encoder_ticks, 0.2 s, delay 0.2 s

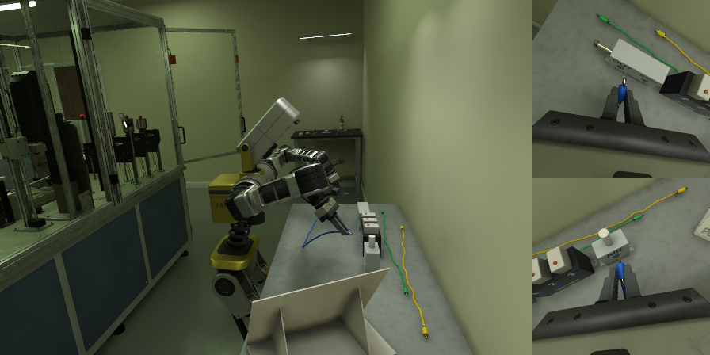R joints 116 24 -110 133 -112 89 124, 396 -97 159, 62 -17 -77, -26 -96 0, 12. L joints 113 85 -105 134 -109 79 66, 397 330 158, 48 9 -87, 25 -97 4, 12. Torso joints 401. Base. Camera 375 -1291 704, -20 94 -27, 98 19 -7
3372,2326,797,3559,774,3065,3460,12,3330,3014,852,3575,810,2948,2800,12,401,0,0,2048

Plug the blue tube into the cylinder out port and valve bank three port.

3264,2159,786,3462,669,3031,3461,0,3237,3112,784,3603,630,2758,2696,0,402,0,0,2048
